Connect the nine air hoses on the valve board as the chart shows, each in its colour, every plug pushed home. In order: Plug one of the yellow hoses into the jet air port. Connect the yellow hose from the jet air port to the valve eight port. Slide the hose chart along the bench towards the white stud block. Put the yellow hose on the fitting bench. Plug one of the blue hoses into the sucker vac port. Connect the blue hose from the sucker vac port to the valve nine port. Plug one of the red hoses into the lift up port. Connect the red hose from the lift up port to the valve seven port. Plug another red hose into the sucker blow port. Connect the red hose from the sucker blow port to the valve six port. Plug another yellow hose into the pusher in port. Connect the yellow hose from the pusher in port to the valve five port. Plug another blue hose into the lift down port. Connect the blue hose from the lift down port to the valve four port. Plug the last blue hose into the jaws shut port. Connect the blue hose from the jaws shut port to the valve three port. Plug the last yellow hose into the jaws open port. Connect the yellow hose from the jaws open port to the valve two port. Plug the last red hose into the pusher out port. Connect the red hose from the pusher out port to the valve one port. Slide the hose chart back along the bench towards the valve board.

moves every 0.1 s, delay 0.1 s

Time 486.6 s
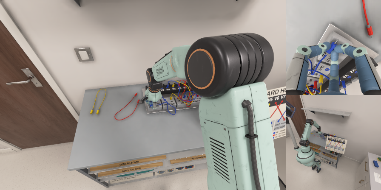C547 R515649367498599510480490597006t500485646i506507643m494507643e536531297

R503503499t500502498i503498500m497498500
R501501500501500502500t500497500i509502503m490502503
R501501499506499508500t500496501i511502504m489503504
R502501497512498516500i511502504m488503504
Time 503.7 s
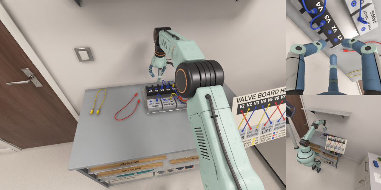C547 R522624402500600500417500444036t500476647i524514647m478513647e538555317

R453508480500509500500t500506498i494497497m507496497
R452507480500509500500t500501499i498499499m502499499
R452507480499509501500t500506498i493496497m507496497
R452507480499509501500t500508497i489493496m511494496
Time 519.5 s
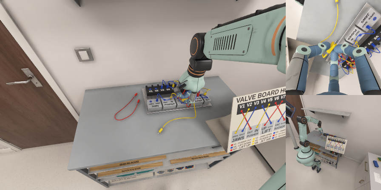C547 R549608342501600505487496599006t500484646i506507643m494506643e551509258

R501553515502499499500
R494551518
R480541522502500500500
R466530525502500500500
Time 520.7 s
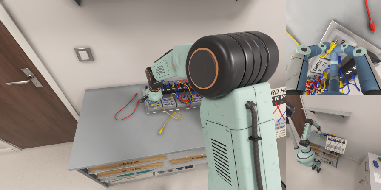C547 R516649366502599510484491598006t500484646i506507643m494506643e536530295

hold
hold
hold
R500501501499500502500
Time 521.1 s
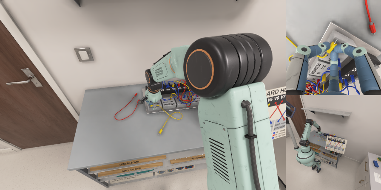C547 R516650367502599511484490598006t500484646i506507643m494506643e536531297

R500502501499499503500t500511494i494493495m507493495
Rt500503498i503499500m497499500
R500501500501499502500t500497500i510502503m490503503
R500500498506498509500i511503504m489503504
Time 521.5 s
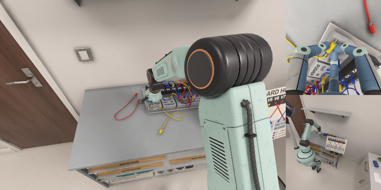C547 R516650367499599510483490598008t500483646i507507643m493507643e536531297

R502500496512498517500t500497501i511503504m489503504
R505499497514497518500i508502503m494502502
R505499498511497515500t500499500i502501500m498501500
R504500499508497514500i499500500m501500500
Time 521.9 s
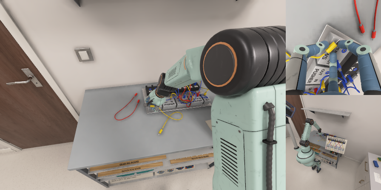C547 R516650366477594525484471594025t500480647i518510648m482510647e541527293

R503501499508496513500t500501500i498499499
R503501499509494515500
R503501498510493517500
R503502499512491519500
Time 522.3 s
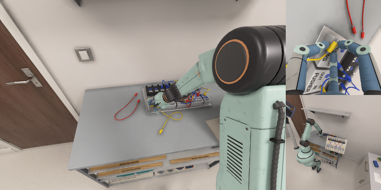C547 R517650365456584533485457589022t500481647i517510647m484510647e547526294

R504502500514488522500m499499500
R505503500515486524500
R504503499515485523500
R503504498514483522500
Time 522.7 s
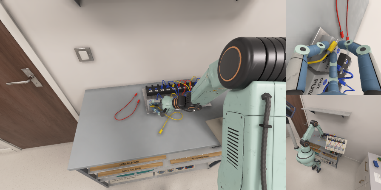C547 R518650365427558537488436576022t500481647i517509647m483509647e556534302

R503505497514481521500
R503505497513482519500
R502504498508488512500
R500502498
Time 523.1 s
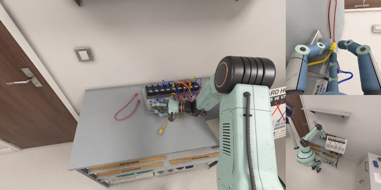C547 R518651364408528525492420559022t500481647i517509647m483509647e566551314

hold
R499500499
hold
Rt500502500i499500500m502500500
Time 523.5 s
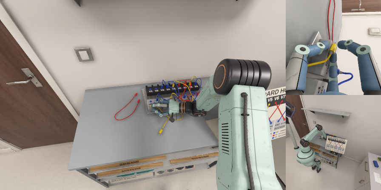C547 R518651364407526524492419558022t500481647i517509647m483509647e567554316

Rt500506500i495498500m505498500
hold
Rt500506500i495497500m505497500
Ri495497500
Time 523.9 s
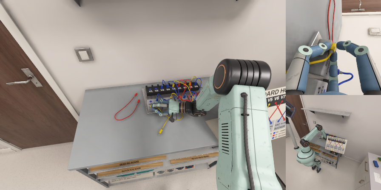C547 R518651364406526524492419558014t500486647i513508647m487508647e567554316

Rt500500499i495497500m501499499
Ri495497500
Rt500500499i495497500
Rt500506498i497498497m506496497
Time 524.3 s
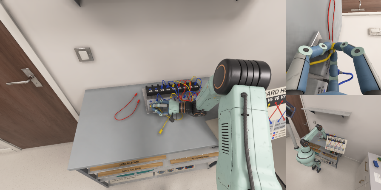C547 R518651364406526524492419558011t500486647i509505647m487508647e567554316

Rt500510497i493496495m511493495
Rt500510496i492495494m513492494
hold
Ri491495495
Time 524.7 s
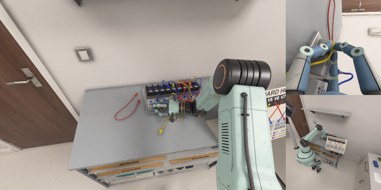C547 R518651364406526524492419558008t500488647i508505646m488508647e567554316

Ri490495494
Rt500509496m511491493
hold
R500495500495496500500m512491493
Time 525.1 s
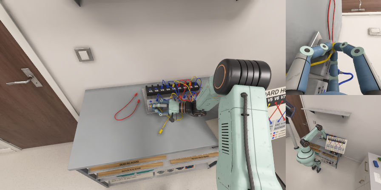C547 R518651364406526524492419558008t500488647i508505646m489508647e567554316

R500486499487490499500i489494494
R500484499481485495500t500510495m512490492
R500487501477483491500t500511494i488494492m513490491
R499490502476484487500i487493492m514489491
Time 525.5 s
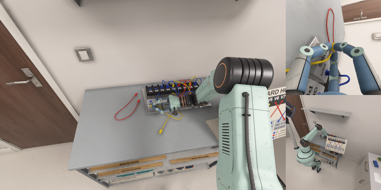C547 R518646363406533502478434572007t500488647i508504646m489508647e566552315

R498491503476485483500
R498490503478487479500i488494492
R498490503481490476500
R497490504484493473500
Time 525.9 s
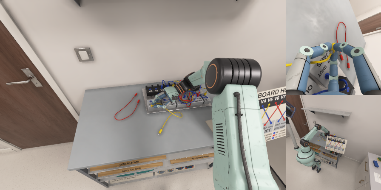C547 R518643363421552469449471581007t500488646i508504646m489508647e561553316

R496491505487496471500
R495492505491499469500i488493492m515490491
R495493505495502468500
R494494506498504468500
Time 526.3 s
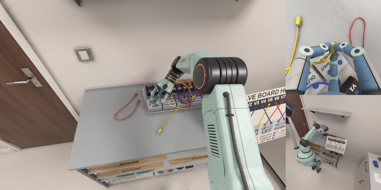C547 R518640365451574455441510580007t500488646i508504646m489508647e551553316

R494495507502506468500
R495497507506509469500
R495498506510511471500
R495499505513512473500
